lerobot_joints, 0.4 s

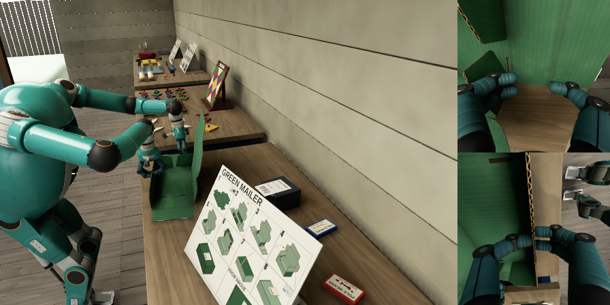R joints 88 47 -71 108 81 -77 -101, 438 -41 831, 0 18 -98, -100 -1 -1, 0, tips 0 -8 126, 12 8 129, -12 8 129. L joints 72 45 -44 86 67 -89 -42, 569 159 817, 10 -14 -99, -1 99 -14, 45, tips 0 31 129, 12 -30 130, -12 -30 130. Torso joints 437. Base. Camera 624 -1299 1500, 10 90 -42, 99 -12 -3
{"right_j1.pos": 88.0, "right_j2.pos": 47.4, "right_j3.pos": -71.4, "right_j4.pos": 108.1, "right_j5.pos": 80.6, "right_j6.pos": -76.7, "right_j7.pos": -101.4, "right_grip.pos": 0, "right_thumb_x.pos": 0.0, "right_thumb_y.pos": -7.7, "right_thumb_z.pos": 126.3, "right_index_x.pos": 11.5, "right_index_y.pos": 7.7, "right_index_z.pos": 128.8, "right_middle_x.pos": -11.5, "right_middle_y.pos": 7.9, "right_middle_z.pos": 128.8, "left_j1.pos": 71.8, "left_j2.pos": 45.3, "left_j3.pos": -44.4, "left_j4.pos": 85.9, "left_j5.pos": 67.3, "left_j6.pos": -88.6, "left_j7.pos": -42.3, "left_grip.pos": 35, "left_thumb_x.pos": 0.0, "left_thumb_y.pos": 31.3, "left_thumb_z.pos": 129.4, "left_index_x.pos": 11.5, "left_index_y.pos": -30.4, "left_index_z.pos": 130.4, "left_middle_x.pos": -11.5, "left_middle_y.pos": -30.4, "left_middle_z.pos": 130.3, "t1.pos": 436.8, "forward.pos": 0.0, "left.pos": 0.0, "turn_left.pos": 0.0}

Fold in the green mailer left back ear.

{"right_j1.pos": 87.7, "right_j2.pos": 47.2, "right_j3.pos": -71.7, "right_j4.pos": 107.8, "right_j5.pos": 80.4, "right_j6.pos": -76.5, "right_j7.pos": -101.4, "right_grip.pos": 0, "right_thumb_x.pos": 0.0, "right_thumb_y.pos": 4.4, "right_thumb_z.pos": 118.8, "right_index_x.pos": 11.5, "right_index_y.pos": -4.9, "right_index_z.pos": 121.5, "right_middle_x.pos": -11.5, "right_middle_y.pos": -3.0, "right_middle_z.pos": 122.4, "left_j1.pos": 72.9, "left_j2.pos": 39.2, "left_j3.pos": -48.2, "left_j4.pos": 85.3, "left_j5.pos": 56.9, "left_j6.pos": -82.9, "left_j7.pos": -37.3, "left_grip.pos": 36, "left_thumb_x.pos": 0.0, "left_thumb_y.pos": 31.3, "left_thumb_z.pos": 129.4, "left_index_x.pos": 11.5, "left_index_y.pos": -31.4, "left_index_z.pos": 130.8, "left_middle_x.pos": -11.5, "left_middle_y.pos": -30.2, "left_middle_z.pos": 130.4, "t1.pos": 436.5, "forward.pos": 0.1, "left.pos": 0.0, "turn_left.pos": 0.0}
